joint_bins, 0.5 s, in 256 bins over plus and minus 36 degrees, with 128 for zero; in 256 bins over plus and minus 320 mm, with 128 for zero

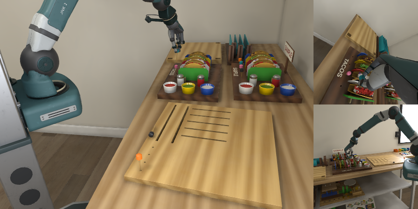R joints -5 29 93 28 -19, 659 60 152, -7 -21 -98, 93 35 -14, 4, tips 15 33 125, 15 61 126, 7 44 72. Torso joints 618. Base. Camera -63 -893 495, 47 75 -46, 83 -55 -6

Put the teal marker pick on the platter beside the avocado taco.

115 169 89 125 134 0 128 128 128 128 128 128 128 128 128 128 128 128 128
